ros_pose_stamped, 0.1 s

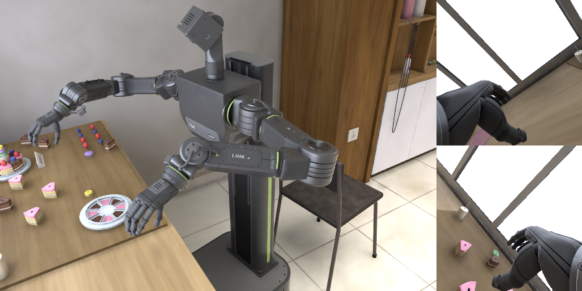R 573 -330 1037, 34 2 -94, 94 8 34, 60, tips 13 3 104, 18 75 105, 3 75 105, -11 76 102, -23 75 92. L 543 330 1072, 37 2 -93, -93 -5 -37, 60, tips 13 -3 105, 17 -76 105, 4 -75 105, -10 -76 102, -23 -77 91. Base. Camera 797 956 1642, -53 -69 -50, -77 63 -5
right_pose: {position: {x: 0.5731, y: -0.3301, z: 1.0375}, orientation: {x: 0.667, y: 0.725, z: 0.127, w: 0.120}}
right_gripper: {position: 0.0598}
right_thumb: {thumb_x: 0.0127, thumb_y: 0.0029, thumb_z: 0.1040}
right_index: {index_x: 0.0179, index_y: 0.0753, index_z: 0.1054}
right_middle: {middle_x: 0.0030, middle_y: 0.0754, middle_z: 0.1050}
right_ring: {ring_x: -0.0107, ring_y: 0.0757, ring_z: 0.1022}
right_little: {little_x: -0.0227, little_y: 0.0748, little_z: 0.0917}
left_pose: {position: {x: 0.5434, y: 0.3298, z: 1.0715}, orientation: {x: -0.712, y: 0.676, z: -0.131, w: 0.137}}
left_gripper: {position: 0.0598}
left_thumb: {thumb_x: 0.0128, thumb_y: -0.0030, thumb_z: 0.1046}
left_index: {index_x: 0.0175, index_y: -0.0756, index_z: 0.1053}
left_middle: {middle_x: 0.0037, middle_y: -0.0754, middle_z: 0.1054}
left_ring: {ring_x: -0.0103, ring_y: -0.0761, ring_z: 0.1022}
left_little: {little_x: -0.0229, little_y: -0.0772, little_z: 0.0906}
base: {forward: 0.0000, left: 0.0000, turn_left: 0.000}

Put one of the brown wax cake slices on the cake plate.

right_pose: {position: {x: 0.5731, y: -0.3298, z: 1.0376}, orientation: {x: 0.667, y: 0.725, z: 0.126, w: 0.120}}
right_gripper: {position: 0.0605}
right_thumb: {thumb_x: 0.0127, thumb_y: 0.0019, thumb_z: 0.1040}
right_index: {index_x: 0.0169, index_y: 0.0773, index_z: 0.1054}
right_middle: {middle_x: 0.0030, middle_y: 0.0734, middle_z: 0.1050}
right_ring: {ring_x: -0.0106, ring_y: 0.0757, ring_z: 0.1022}
right_little: {little_x: -0.0235, little_y: 0.0777, little_z: 0.0902}
left_pose: {position: {x: 0.5435, y: 0.3301, z: 1.0714}, orientation: {x: -0.712, y: 0.676, z: -0.131, w: 0.137}}
left_thumb: {thumb_x: 0.0129, thumb_y: -0.0029, thumb_z: 0.1046}
left_index: {index_x: 0.0174, index_y: -0.0756, index_z: 0.1052}
left_middle: {middle_x: 0.0037, middle_y: -0.0751, middle_z: 0.1052}
left_ring: {ring_x: -0.0102, ring_y: -0.0762, ring_z: 0.1022}
left_little: {little_x: -0.0229, little_y: -0.0766, little_z: 0.0910}
base: {forward: 0.0000, left: -0.0002, turn_left: 0.000}
